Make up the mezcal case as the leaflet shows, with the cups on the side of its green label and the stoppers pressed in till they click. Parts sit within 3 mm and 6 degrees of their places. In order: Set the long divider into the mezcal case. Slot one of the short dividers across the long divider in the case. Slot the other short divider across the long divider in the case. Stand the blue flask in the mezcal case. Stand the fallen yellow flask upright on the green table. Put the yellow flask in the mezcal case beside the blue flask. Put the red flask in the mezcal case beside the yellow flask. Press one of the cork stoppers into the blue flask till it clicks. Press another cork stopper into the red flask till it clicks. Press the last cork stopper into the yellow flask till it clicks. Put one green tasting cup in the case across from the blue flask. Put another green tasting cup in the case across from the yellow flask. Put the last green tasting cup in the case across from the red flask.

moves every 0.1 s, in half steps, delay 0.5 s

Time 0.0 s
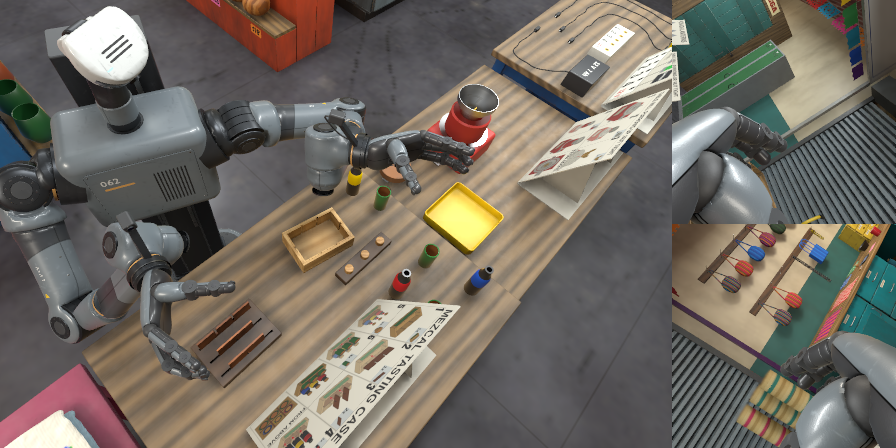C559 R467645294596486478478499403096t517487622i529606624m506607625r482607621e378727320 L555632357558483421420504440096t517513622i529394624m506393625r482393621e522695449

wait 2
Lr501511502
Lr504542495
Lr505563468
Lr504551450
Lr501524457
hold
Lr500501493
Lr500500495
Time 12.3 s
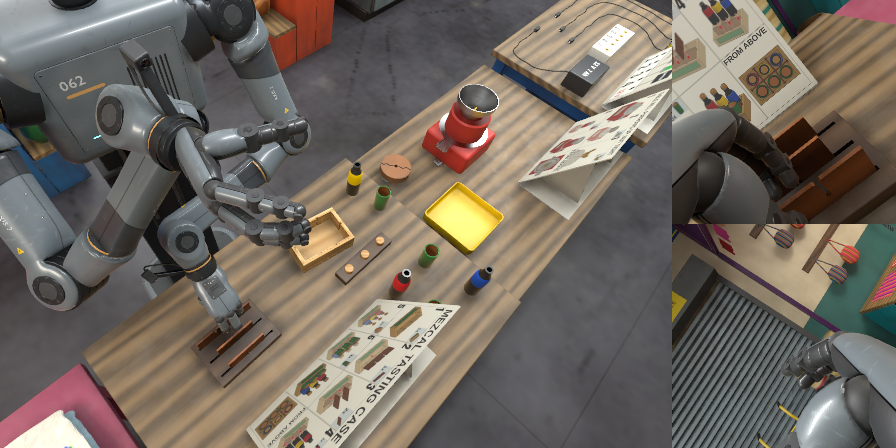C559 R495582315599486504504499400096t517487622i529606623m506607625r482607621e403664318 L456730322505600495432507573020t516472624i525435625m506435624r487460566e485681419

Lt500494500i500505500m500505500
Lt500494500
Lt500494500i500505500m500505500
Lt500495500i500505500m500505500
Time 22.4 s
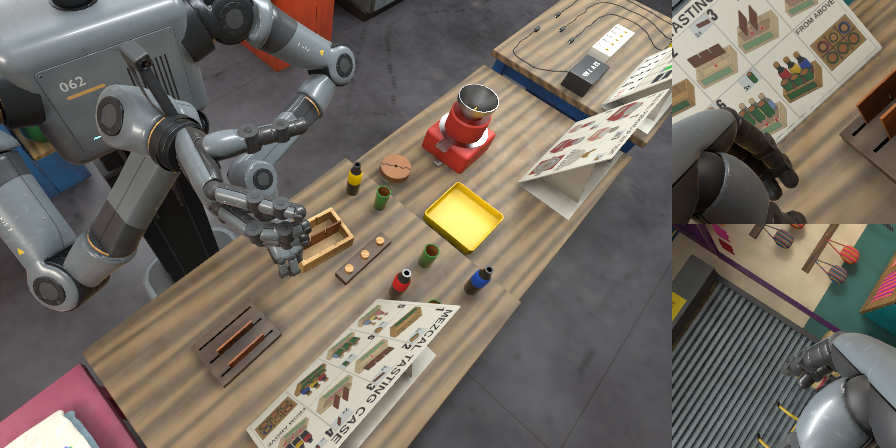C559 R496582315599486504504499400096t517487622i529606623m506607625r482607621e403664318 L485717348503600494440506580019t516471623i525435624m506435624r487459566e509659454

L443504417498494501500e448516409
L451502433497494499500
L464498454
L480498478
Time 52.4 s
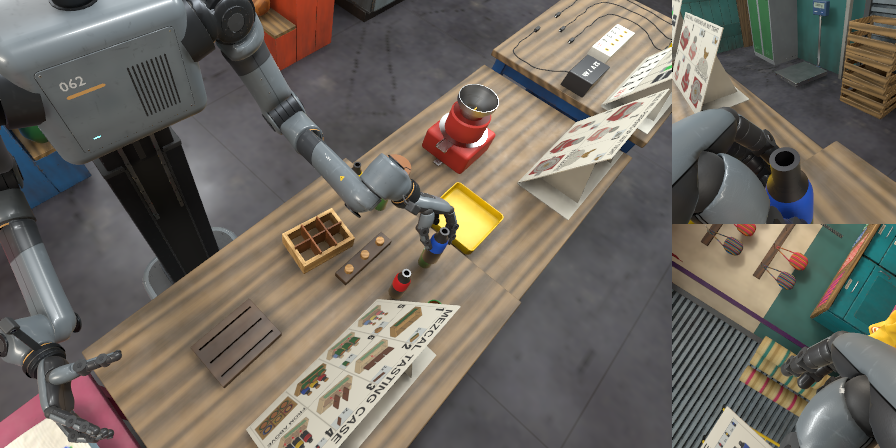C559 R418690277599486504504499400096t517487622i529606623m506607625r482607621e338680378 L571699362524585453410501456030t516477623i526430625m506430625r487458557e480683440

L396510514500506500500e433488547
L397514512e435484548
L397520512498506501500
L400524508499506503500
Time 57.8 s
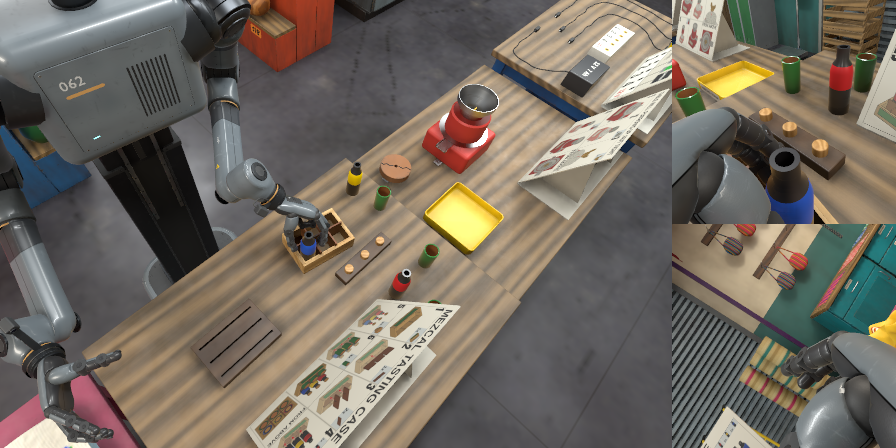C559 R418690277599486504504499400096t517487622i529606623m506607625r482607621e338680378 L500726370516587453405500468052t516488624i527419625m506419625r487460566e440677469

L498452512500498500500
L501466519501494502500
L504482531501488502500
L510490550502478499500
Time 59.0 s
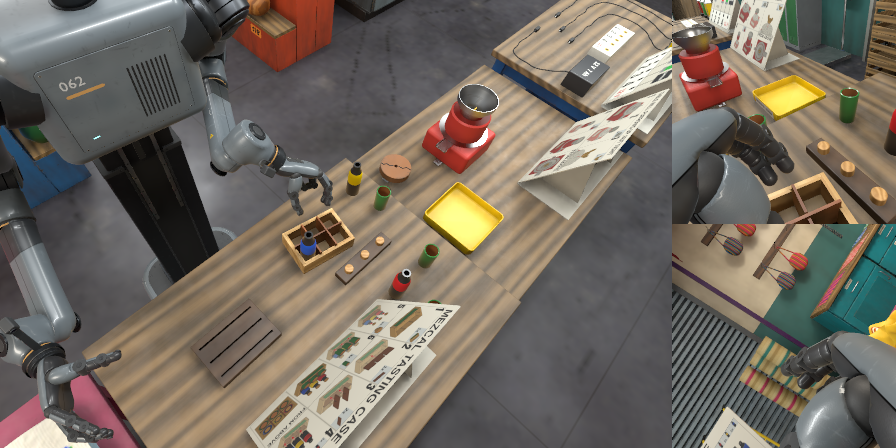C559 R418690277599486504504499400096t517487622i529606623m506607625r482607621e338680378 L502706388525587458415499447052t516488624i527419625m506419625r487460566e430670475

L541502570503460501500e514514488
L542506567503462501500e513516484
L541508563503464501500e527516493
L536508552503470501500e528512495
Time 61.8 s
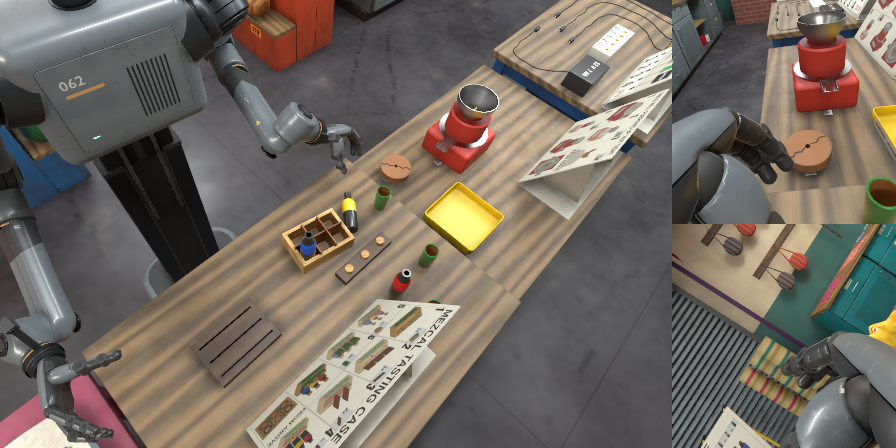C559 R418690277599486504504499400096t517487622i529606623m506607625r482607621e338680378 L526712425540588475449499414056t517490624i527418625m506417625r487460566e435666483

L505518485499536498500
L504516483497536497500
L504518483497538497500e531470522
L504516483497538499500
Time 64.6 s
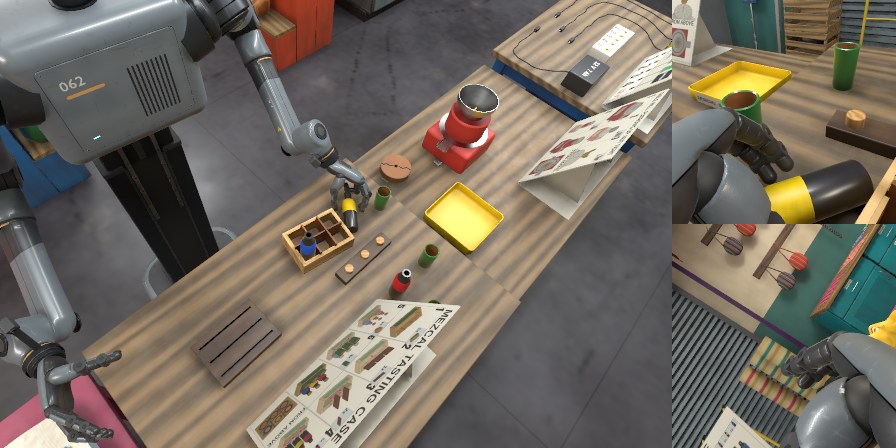C559 R418690277599486504504499400096t517487622i529606623m506607625r482607621e338680378 L528739408504585447400500492056t517490624i527418625m506417625r487460566e450658493

Lt500489500i499512500m500513500
Lt500490500i499512500m500512500
Lt500499500i500502500m500501500
Lt500491497i500504498m500503497r500500499
Lt501480495i499508497m500508496r500500497
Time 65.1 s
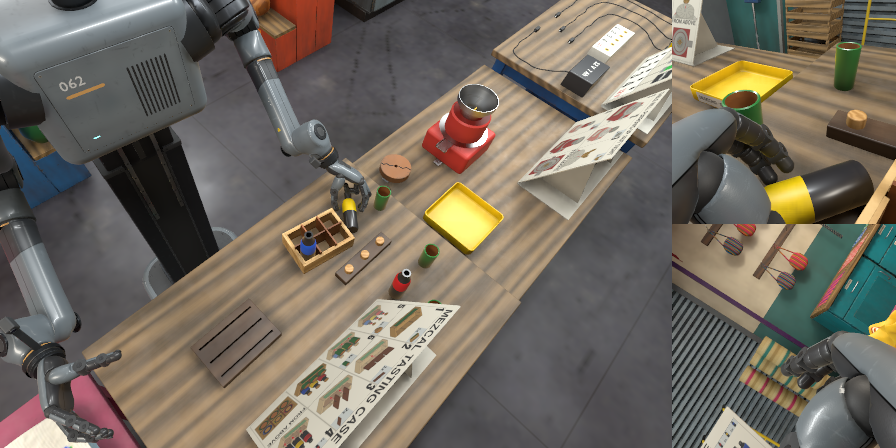C559 R418690277599486504504499400096t517487622i529606623m506607625r482607621e338680378 L528739408505585447400500491049t517487624i526421625m506421625r487460566e450659492

L500496500t502474492i499513496m500512495
L503478503r500500497
L507458506t503474493i499514497m500514496r500500497e523464525
L507446508506504498500t503475493m500514495
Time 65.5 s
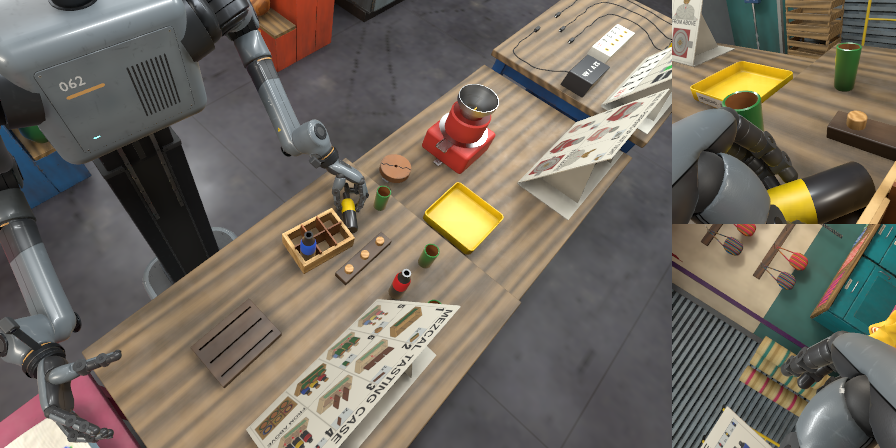C559 R418690277599486504504499400096t517487622i529606623m506607625r482607621e338680378 L528739409505585447400501491033t517480624i526431626m506431626r487460566e450659492

L507446508511508495500r500500497
L503456503520510492500
L500468500528514489500i499513496r500499497
L500476500531516485500
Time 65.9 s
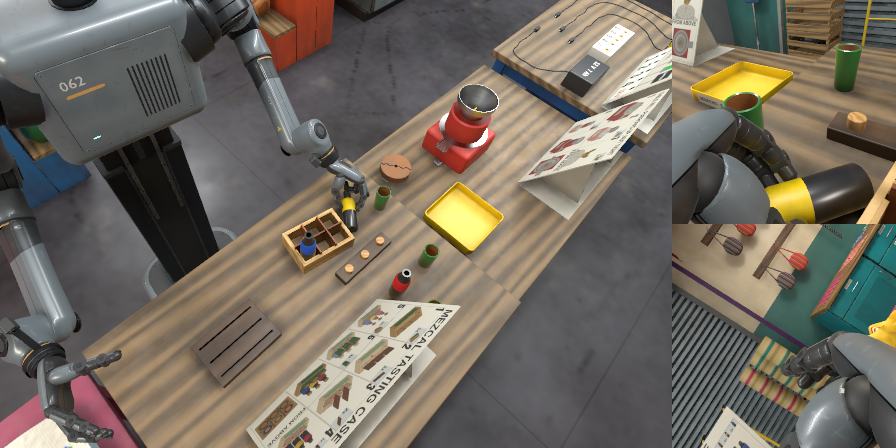C559 R418690277599486504504499400096t517487622i529606623m506607625r482607621e338680378 L528738409505585447400500491030t517477623i526431624m506430624r487460563e450657493

L500480500531516485500
L500480500532516487500r500499499e550472501
L499480503532516487500e552470500
L501480502532516487500
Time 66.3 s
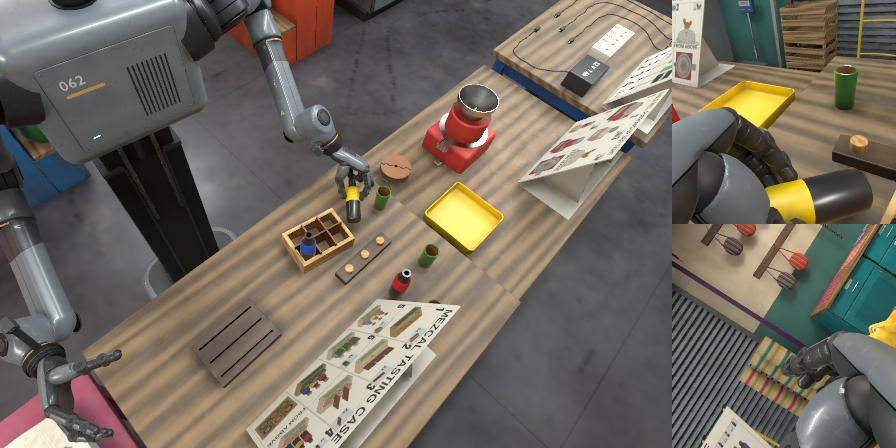C559 R418690277599486504504499400096t517487622i529606623m506607625r482607621e338680378 L530727411506589455400504496030t517477623i525432625m506431625r487460560e459647499

L499482503530516488500
L497482503528514489500
L497486503525514488500
L495488504524512490500
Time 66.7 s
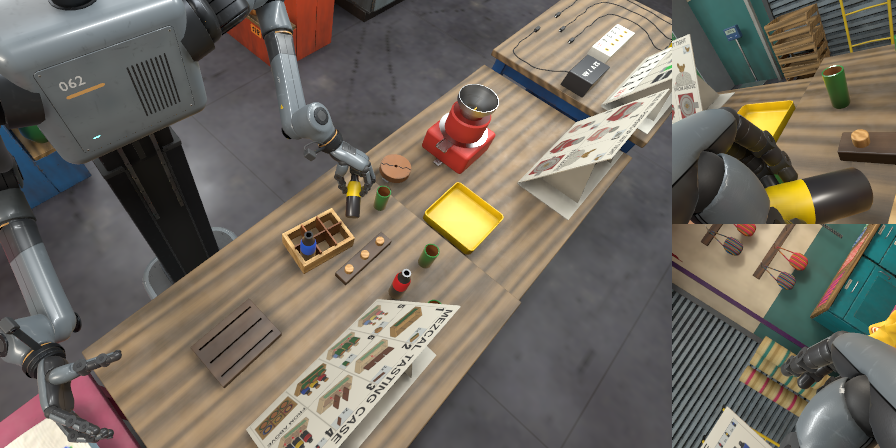C559 R418690277599486504504499400096t517487622i529606623m506607625r482607621e338680378 L530723411511596476402514510030t517477623i525432625m506431625r487459558e468641500

L495490504520510492500
L495492504519510492500
L495492504517508493500e519490494
L493492505515508494500
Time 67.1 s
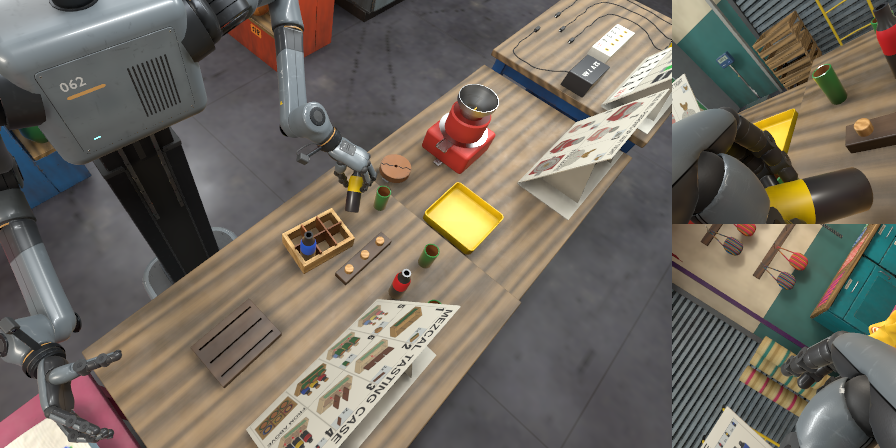C559 R419690277599486504504499400096t517487622i529606623m506607625r482607621e338680378 L531719413519598496405519525030t517477623i525432625m506431625r487458557e477637500

L493494503515508494500
L493494503515508494500
L492494501515508494500
L491496499517508493500
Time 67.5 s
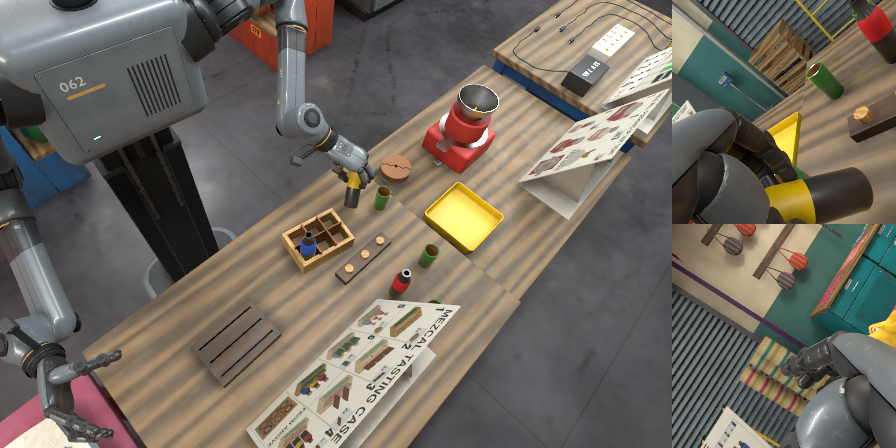C559 R418690277599486504504499400096t517487622i529606623m506607625r482607621e338680378 L530717414526596510409520537030t517477623i525432625m506431625r487458557e481635499

L488496498517508493500
L491496499512506493500
L493498499509506496500
L494500500509504496500
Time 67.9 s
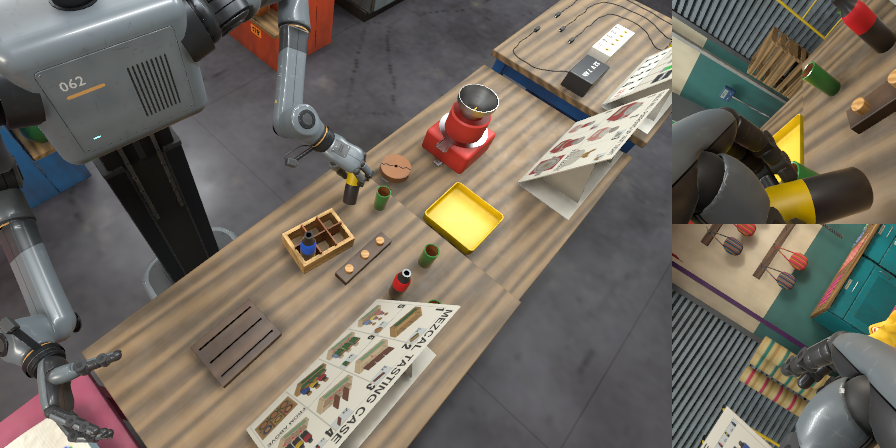C559 R418690277599486504504499400096t517487622i529606623m506607625r482607621e338680378 L529715416531593519413520544030t517477623i525432625m506431625r487458557e484634498

L494500500507504497500
L494502500507504497500
L496504500509504496500
L496506502513506495500
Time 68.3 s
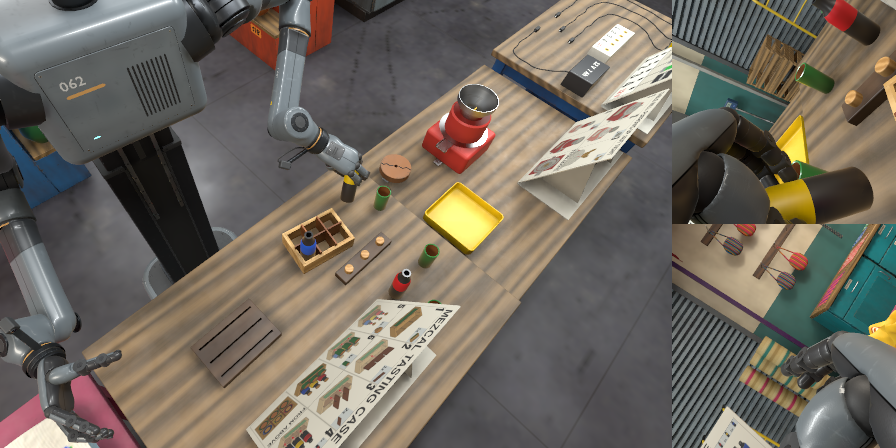C559 R418690277599486504504499400096t517487622i529606623m506607625r482607621e338680378 L527714416537589528416519551030t517477623i525432625m506431625r487458557e485635496

L494510502517508493500
L493514505522512491500
L493516505525514488500
L493520505529514486500
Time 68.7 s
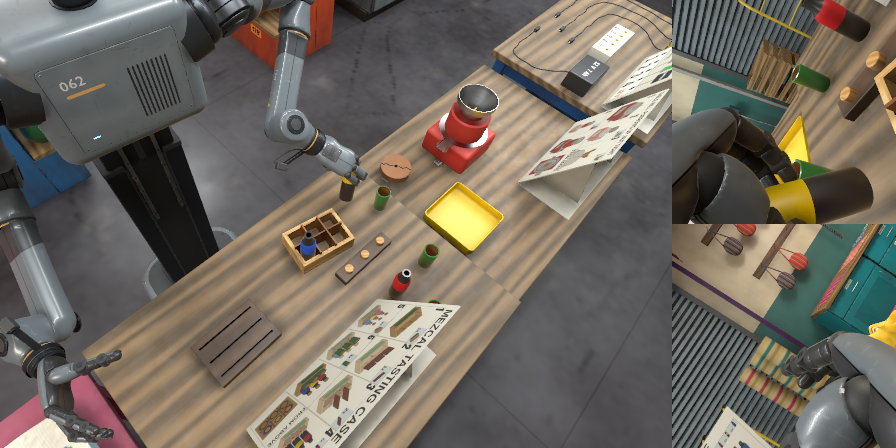C559 R418690277599486504504499400096t517487622i529606623m506607625r482607621e338680378 L526714416540586532419518555030t517477623i525432625m506431625r487458557e486637495

L495522504532516487500
L495520504530516488500e510522481
L496520506528514489500
L496518506522512491500
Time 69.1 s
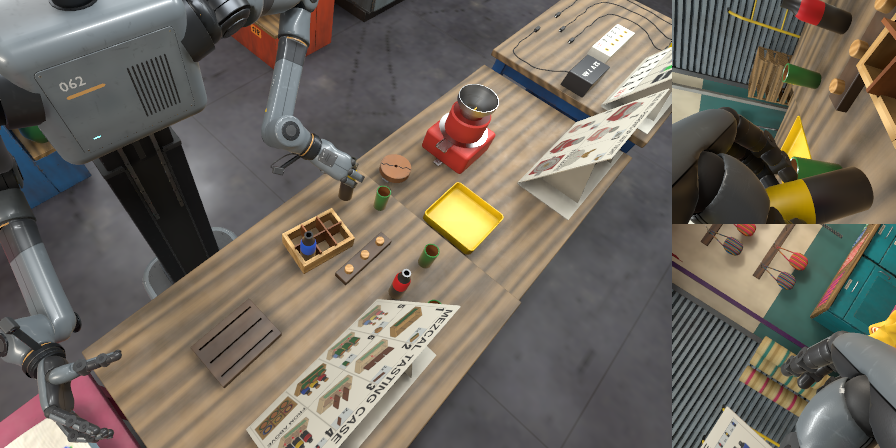C559 R418690277599486504504499400096t517487622i529606623m506607625r482607621e338680378 L525716417547579540423514562030t517477623i525432625m506431625r487458557e487640493

L497512503517508493500t504474492r500499499
L498506501509504496500
hold
hold
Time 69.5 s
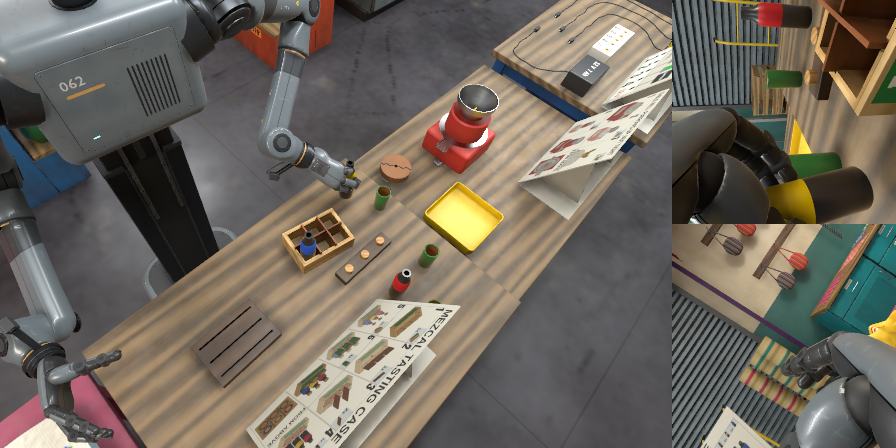C559 R418690277599486504504499400096t517487622i529606623m506607625r482607621e338680378 L525720418559563550432506573030t517477623i525432625m506431625r487458557e488646490

hold
L500506500498500505500
L502514499497500508500
L502516499497500510500
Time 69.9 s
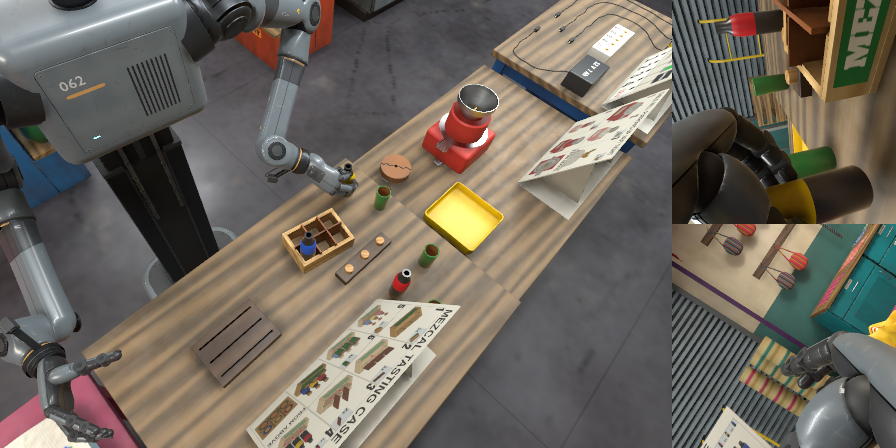C559 R418690277599486504504499400096t517487622i529606623m506607625r482607621e338680378 L524723419566553553437500578030t518477623i525431625m506431625r486457557e488649488

L501514497497500508500
L499508498
Lt502475493
hold
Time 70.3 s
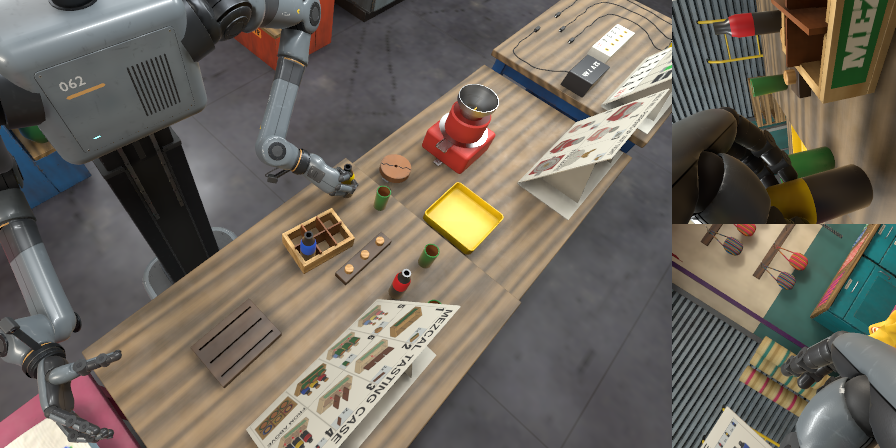C559 R418690277599486504504499400096t517487622i529606623m506607625r482607621e338680378 L524723419565554553437499578030t518477623i526431625m506431625r486457556e488649488

hold
hold
L500500500
L500504500
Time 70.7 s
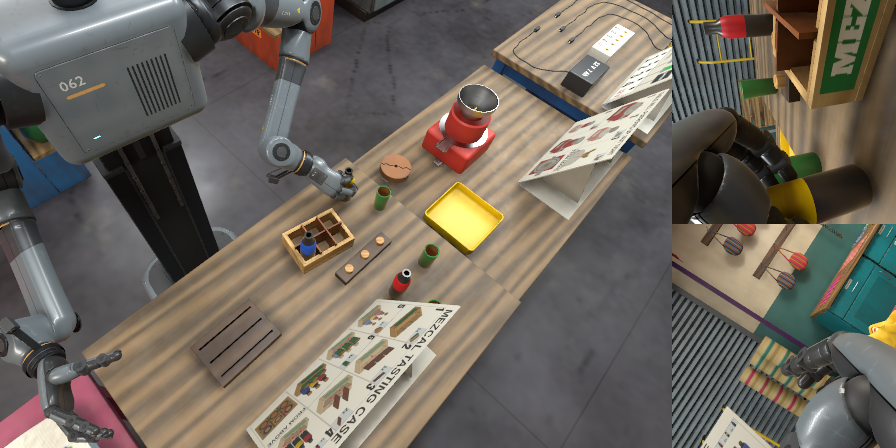C559 R418690277599486504504499400096t517487622i529606623m506607625r482607621e338680378 L525727419562559552437498578030t518477623i526431625m506431625r486457556e489649488

L500508500
L500508500
L500498500
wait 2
L500500500
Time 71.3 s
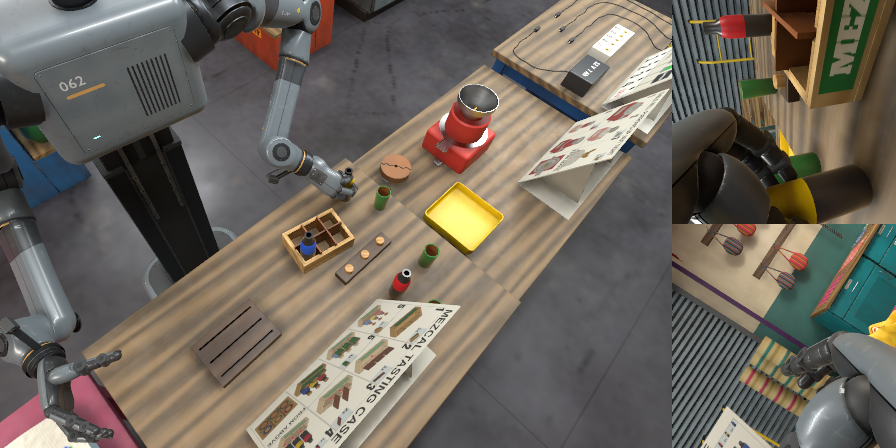C559 R418690277599486504504499400096t517487622i529606623m506607625r482607621e338680378 L525727419562559552437498578030t518477623i525431625m506431625r486457556e488649488

hold
hold
L498502501t501478494i499511497m500511496
L500504500t500491498i500505499m500505498
